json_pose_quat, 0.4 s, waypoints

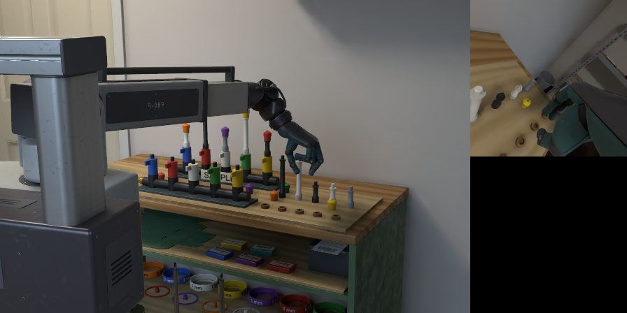R 651 -330 968, -1 0 -100, 13 -99 0, 23, tips 15 30 121, 23 67 123, 6 68 122, -8 31 78, -18 32 70. Base. Camera -927 -699 1384, 92 33 -23, 33 -94 -1
{"arm": {"position": [0.651, -0.330, 0.968], "rotation": [0.001, -0.998, -0.064, 0.005], "gripper": 0.023, "thumb": [0.015, 0.030, 0.121], "index": [0.023, 0.067, 0.123], "middle": [0.006, 0.068, 0.122], "ring": [-0.008, 0.031, 0.078], "little": [-0.018, 0.032, 0.070]}, "base": [0.000, 0.000, 0.000]}

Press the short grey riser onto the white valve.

{"arm": {"position": [0.730, -0.443, 0.932], "rotation": [-0.001, -0.966, -0.259, 0.001], "gripper": 0.027, "thumb": [0.015, 0.026, 0.122], "index": [0.023, 0.069, 0.122], "middle": [0.006, 0.069, 0.123], "little": [-0.018, 0.032, 0.071]}}
